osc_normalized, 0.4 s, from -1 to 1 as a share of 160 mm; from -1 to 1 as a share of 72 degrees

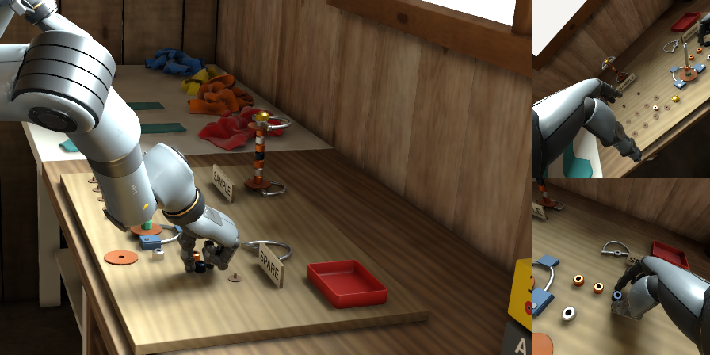R 566 -118 36, -5 34 -94, 99 -7 -8, 10, tips 16 27 124, 25 63 125, 6 45 66, -13 42 58. L 441 300 240, -1 0 -100, -99 16 1, 96, tips 17 13 122, 29 -106 123, 6 -107 125, -18 -107 121. Base. Camera 116 -1359 630, 39 87 -32, 92 -39 7

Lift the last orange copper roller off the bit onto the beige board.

[-0.064, 0.191, 0.170, 0.000, 0.000, 0.000, 0.67, 0.006, -0.002, 0.000, 0.003, 0.016, 0.000, 0.000, -0.004, 0.045, 0.001, -0.013, 0.045, 0.000, 0.000, 0.000, 0.000, 0.000, 0.000, -1.00, 0.000, 0.000, 0.000, 0.000, 0.000, 0.000, 0.000, 0.000, 0.000, 0.000, 0.000, 0.000, 0.000, 0.000, 0.000]
